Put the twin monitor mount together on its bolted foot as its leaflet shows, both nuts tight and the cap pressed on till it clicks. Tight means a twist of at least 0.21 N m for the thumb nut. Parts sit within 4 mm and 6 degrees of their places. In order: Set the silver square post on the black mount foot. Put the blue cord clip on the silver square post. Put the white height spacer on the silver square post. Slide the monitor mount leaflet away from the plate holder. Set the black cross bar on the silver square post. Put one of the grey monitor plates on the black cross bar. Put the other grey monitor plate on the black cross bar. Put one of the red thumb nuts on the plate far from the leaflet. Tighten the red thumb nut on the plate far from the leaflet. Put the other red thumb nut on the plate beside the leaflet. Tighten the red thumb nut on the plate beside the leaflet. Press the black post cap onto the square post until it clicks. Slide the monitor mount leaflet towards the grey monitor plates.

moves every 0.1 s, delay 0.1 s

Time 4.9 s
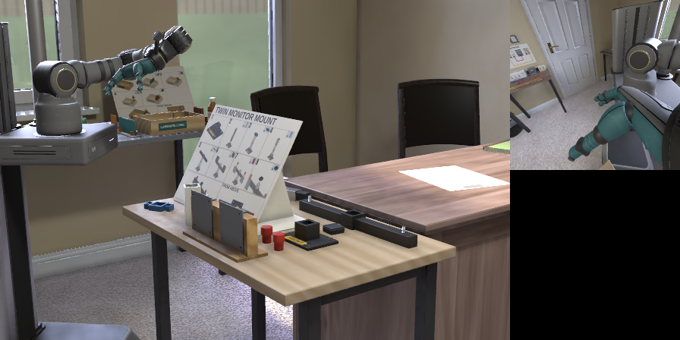C513 R412547713481564426406511534081t513490603i520589604m505590605e403536802

hold
hold
hold
hold
R500499493497493502500t500503501i500494501m500496500
R501499485493486504500t500509501i500488501m500491500
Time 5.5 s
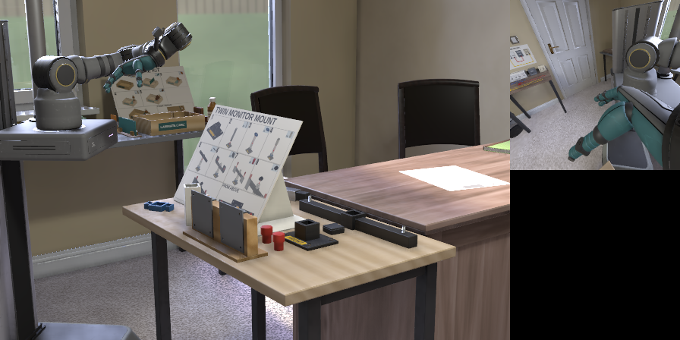C513 R412545713481564426406511534081t513490603i520589604m505590605e403534803

R501496468490480505500t500511501i500488501m500488500
R503494454489477506500t500506500i500495500m500490500
R506497446490474508500t500504500i500497500m500495500
R511503447490472509500t500501500i500500499m500499500
R515509451491470509500t500510501i500495500m500496500
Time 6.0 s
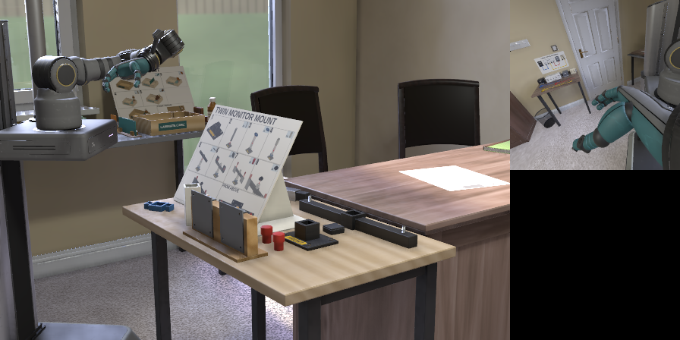C513 R414544698500553415400506503065t513499604i520577606m505577605e402538804

R518513455491468509500t500502500i500499500m500499500
R519515459493467509500t500507501i500496501m500496500
R520516462494467509500t500498499i500502500m500501500
R519516465496467508500
R519516468498467508500
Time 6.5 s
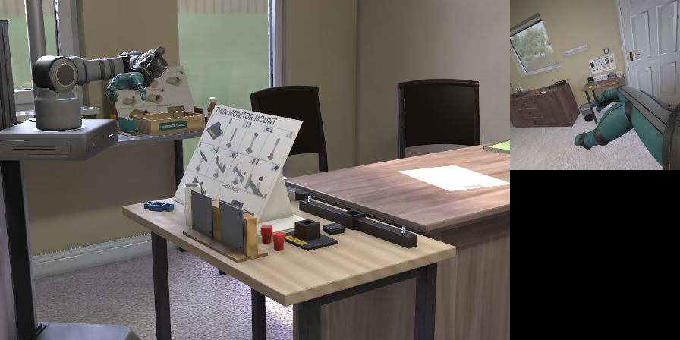C513 R423549677535545418411489456055t513506605i520573606m505574605e404538802

R517514472499468509500i500501500
R515513475500468509500
R514512479502467508500
R513511482504467508500e482423426
R512508487505467508500e474439428
